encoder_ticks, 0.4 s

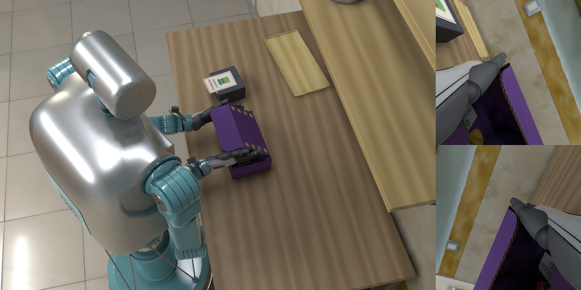R joints 0 8 -55 85 79 66 38, 408 -50 161, 85 44 28, 50 -84 -22, 30, tips 56 104 74, 26 143 97, 9 155 99. L joints 2 13 -32 84 -18 22 137, 434 7 160, 23 -93 27, -96 -17 23, 28, tips 55 -104 74, 26 -142 99, 8 -152 103. Torso joints 375. Base. Camera -192 -714 1543, 33 41 -85, 75 -66 -3
2049,2140,1423,3014,2944,2799,2479,30,56,104,74,26,143,97,9,155,99,2068,2195,1689,3003,1841,2298,3612,28,55,-104,74,26,-142,99,8,-152,103,375,0,0,2048

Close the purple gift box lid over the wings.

2009,2237,1433,3173,3100,2655,2398,15,55,104,75,27,143,97,-7,145,109,2187,2371,1509,3067,1872,2203,3783,15,55,-104,74,27,-144,94,-6,-144,111,375,0,0,2048
